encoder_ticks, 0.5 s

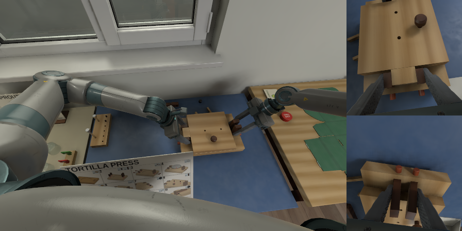R joints 81 53 -113 102 -70 47 -73, 514 -229 88, -14 48 -87, -96 -27 0, 51. L joints 63 35 -99 124 47 -55 23, 449 5 83, 13 -47 -87, -96 -27 0, 84. Torso joints 766. Base. Head 9 57. Camera 127 10 737, 53 9 -84, 16 -99 0
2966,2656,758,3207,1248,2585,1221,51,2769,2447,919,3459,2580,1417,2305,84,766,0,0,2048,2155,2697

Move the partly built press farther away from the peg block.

2967,2749,752,3222,1270,2609,1136,11,2737,2349,935,3460,2526,1348,2383,44,766,0,0,2048,2155,2697
